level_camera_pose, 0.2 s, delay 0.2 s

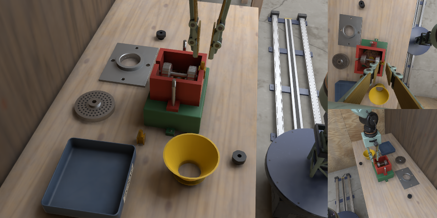R 108 517 726, 0 100 -1, 98 0 -20, 28. Camera 1555, 1 72 70, 100 -1 0
R527629431500600499598500480028

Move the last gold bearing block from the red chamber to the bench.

R527632432500600500598500480028
